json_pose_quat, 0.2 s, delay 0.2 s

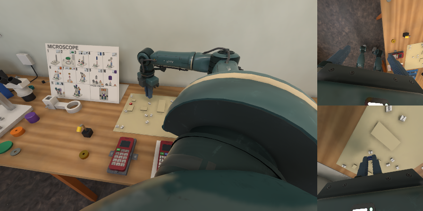R 419 -503 848, 0 -1 -100, -97 25 -1, 13. L 471 96 1120, 0 0 -100, 0 -100 0, 110. Base. Head -57 43. Camera 74 -69 1286, 40 -61 -68, -84 -55 0
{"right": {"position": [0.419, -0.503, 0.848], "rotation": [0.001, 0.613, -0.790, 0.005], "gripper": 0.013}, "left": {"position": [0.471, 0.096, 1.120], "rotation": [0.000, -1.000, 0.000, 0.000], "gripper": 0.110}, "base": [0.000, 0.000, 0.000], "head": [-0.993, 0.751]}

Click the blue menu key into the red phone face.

{"right": {"position": [0.385, -0.388, 0.847], "rotation": [0.000, 0.715, -0.699, -0.001], "gripper": 0.009}, "head": [-0.992, 0.750]}
